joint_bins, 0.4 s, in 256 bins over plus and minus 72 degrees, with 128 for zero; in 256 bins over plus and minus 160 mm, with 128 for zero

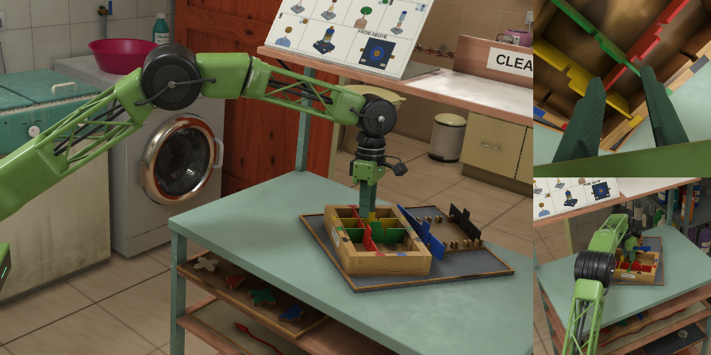R joints 0 48 57 -8 73 36, 1072 -25 95, 4 -13 -99, -55 -83 8, 36. Torso joints 446. Base. Camera 611 -1364 767, 14 91 -39, 99 -13 7

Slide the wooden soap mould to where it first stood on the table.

124 123 140 115 124 190 88 128 128 128 128
